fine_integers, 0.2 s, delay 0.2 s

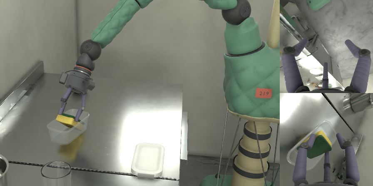R 517 -764 906, 61 -22 -77, 72 -25 64, 64. L 493 -48 1142, 0 0 -100, 0 100 0, 102. Camera 1678 -404 1557, -90 -9 -42, -12 99 4
51688,-76414,90612,20571,14534,5271,6364,49267,-4772,114192,-3,-31397,-29,10200

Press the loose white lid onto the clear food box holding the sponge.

51704,-76402,90589,20553,14535,5264,8838,49274,-4775,114187,-8,-31405,-12,10199
